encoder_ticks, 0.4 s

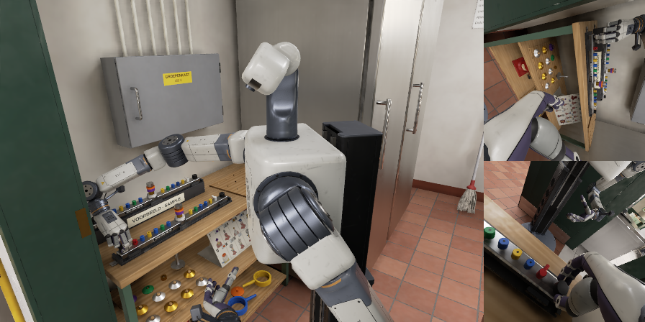R joints 83 31 -106 52 -51 92 54, 569 -242 51, 0 0 -100, -78 63 0, 22, tips 15 28 125, 24 65 126, 6 65 125, -10 40 66, -21 39 59. L joints -36 8 -15 122 77 -64 45, 215 -46 53, -29 -92 26, -64 38 66, 96, tips 15 12 123, 21 -106 124, 4 -106 125, -13 -107 122, -28 -104 102. Torso joints 692. Base. Camera 177 641 662, -5 -94 -34, -100 7 -4
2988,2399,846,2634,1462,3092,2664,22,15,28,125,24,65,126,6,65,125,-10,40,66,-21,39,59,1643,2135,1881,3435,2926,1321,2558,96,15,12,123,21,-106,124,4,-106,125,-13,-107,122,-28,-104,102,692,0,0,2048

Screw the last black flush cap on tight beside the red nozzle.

2999,2483,832,2739,1522,2932,2866,4,17,46,120,23,57,123,6,58,122,-10,40,64,-21,39,56,1642,2135,1881,3435,2926,1321,2558,96,15,12,123,21,-106,124,4,-106,125,-13,-107,122,-28,-104,102,692,0,0,2048
